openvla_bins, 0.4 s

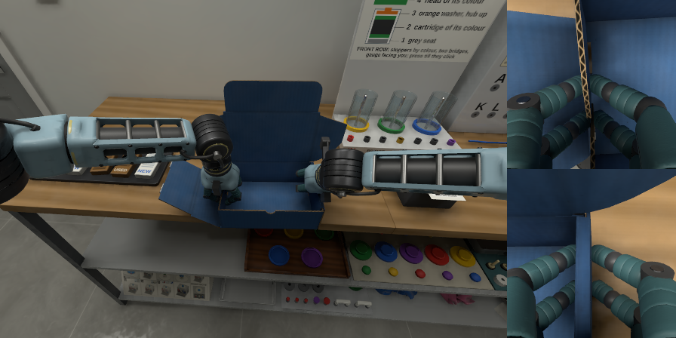R 159 37 636, 1 15 99, 100 1 -1, 4, tips 19 -15 129, 19 6 129, -19 6 128, -19 -16 128. L -73 67 617, 2 55 83, 100 6 -6, 0, tips 20 3 130, 19 -9 130, -19 -6 128, -19 7 130. Base. Camera 1350, 0 -72 -70

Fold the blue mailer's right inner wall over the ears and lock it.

128 131 131 128 128 128 0 128 128 128 128 128 128 128 128 128 128 128 128 128 128 128 128 128 128 0 128 128 128 128 128 128 128 128 128 128 128 128 128 128 128
